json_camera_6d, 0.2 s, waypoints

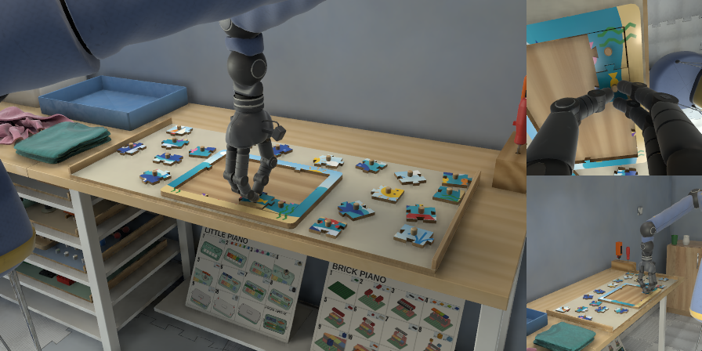R -21 28 1155, 4 90 43, -68 34 -65, 1, tips 0 -12 176, 15 14 178, -15 9 177. Camera 570, -4 -90 -43
{"arm": {"position": [-0.021, 0.028, 1.155], "rotation": [0.733, 0.265, -0.626, -0.679, 0.339, -0.651], "gripper": 0.001, "thumb": [0.000, -0.012, 0.176], "index": [0.015, 0.014, 0.178], "middle": [-0.015, 0.009, 0.177]}}

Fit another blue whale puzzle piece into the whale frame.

{"arm": {"position": [-0.021, 0.032, 1.157], "rotation": [0.738, 0.259, -0.623, -0.673, 0.337, -0.658], "gripper": 0.000, "thumb": [0.000, -0.009, 0.175], "index": [0.015, 0.009, 0.177], "middle": [-0.015, 0.010, 0.178]}}
